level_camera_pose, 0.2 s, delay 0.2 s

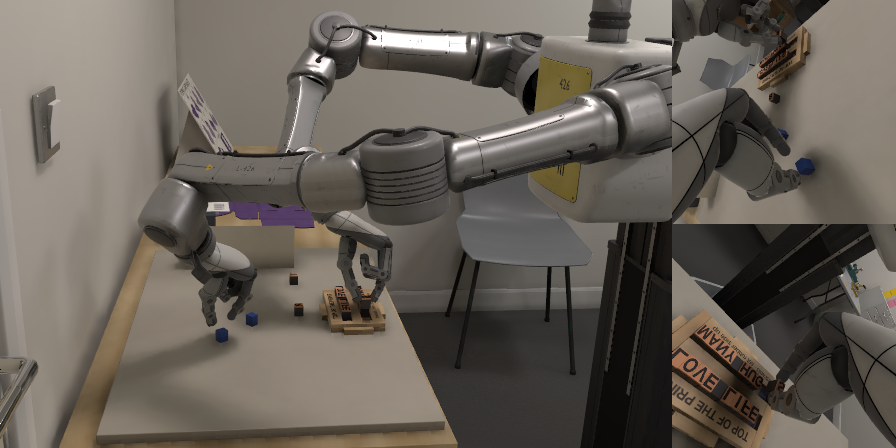R 66 506 1193, 3 95 -31, 99 0 11, 4, tips 16 35 134, 17 64 135, 7 47 75, -11 44 66. L -167 515 1112, -20 95 24, -76 0 -65, 9, tips 15 -32 134, 17 -69 136, 7 -47 80, -10 -44 71. Base. Camera 577, 1 31 95, 100 -3 0
R516626548503595469599500511004t500500500i500500500m500500500r500500500 L458629528480595524424500435009t500500500i500500500m500500500r500500500 B500500500

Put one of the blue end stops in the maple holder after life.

R516627548503595469599500511000t500504499i500497499r500500501 L458629528480595524424500435010i500499500r500500499
